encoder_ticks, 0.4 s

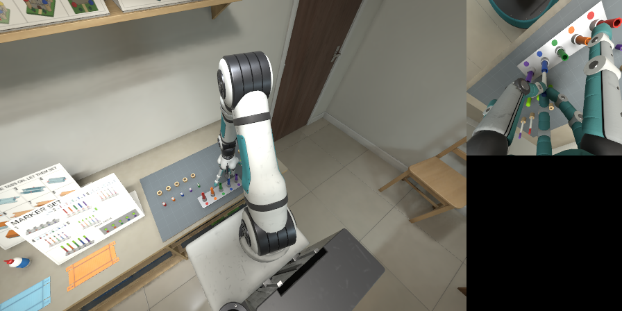R joints 16 34 127 0 19 -16, 442 -110 179, 0 0 -100, 100 0 0, 3, tips 0 -8 145, 100 -32 140, 6 7 145, -6 8 146, -89 -29 145. Torso joints 862. Base. Camera 4 145 1000, 50 -33 -80, -55 -84 0
2233,2432,3495,2050,2267,1861,3,0,-8,145,100,-32,140,6,7,145,-6,8,146,-89,-29,145,862,0,0,2048

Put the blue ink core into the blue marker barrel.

2230,2515,3474,2050,2205,1864,5,0,11,130,101,-32,140,-7,-6,133,7,-9,131,-89,-29,145,862,0,0,2048
